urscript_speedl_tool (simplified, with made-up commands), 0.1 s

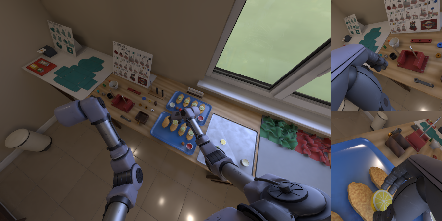R 75 845 356, 0 100 0, -97 0 22, 39, tips 15 16 125, 22 69 126, 5 71 125, -12 41 61, -27 39 56. L -340 523 270, 0 100 0, 42 0 -91, 96, tips 15 12 123, 26 -105 124, 5 -106 125, -16 -106 122, -40 -102 103. Base. Camera 913, 0 88 48, 100 0 0

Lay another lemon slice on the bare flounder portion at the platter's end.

right: speedl(in_tool([-0.022, 0.196, 0.037, 0.00, 0.00, 0.00]), a=5)
right: rq_move(192)
right: set_thumb([0.000, 0.000, 0.000])
right: set_index([0.000, 0.000, 0.000])
right: set_middle([0.000, 0.000, 0.000])
right: set_ring([0.000, 0.000, 0.000])
right: set_little([0.000, 0.000, 0.000])
left: speedl(in_tool([0.000, 0.000, 0.000, 0.00, 0.00, 0.00]), a=5)
left: rq_move(0)
left: set_thumb([0.000, 0.000, 0.000])
left: set_index([0.000, 0.000, 0.000])
left: set_middle([0.000, 0.000, 0.000])
left: set_ring([0.000, 0.000, 0.000])
left: set_little([0.000, 0.000, 0.000])
set_base([0.000, 0.000, 0.00])
